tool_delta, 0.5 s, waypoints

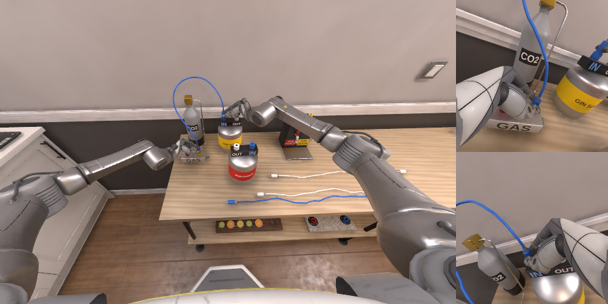R -16 430 670, -83 53 20, 21 -4 98, 3, tips 16 36 134, 18 62 136, 7 48 67, -11 47 60. L -167 590 576, 77 58 27, 30 3 -95, 5, tips 16 -34 134, 18 -60 135, 7 -49 68, -11 -47 60. Base. Camera 664, 0 73 68, 100 0 0

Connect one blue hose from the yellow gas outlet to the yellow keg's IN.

R490501508500498501497t505539481i507461478m500501499r500500500 L493499506500498500495t505458480i507537477m500500500r500500500 B500500500
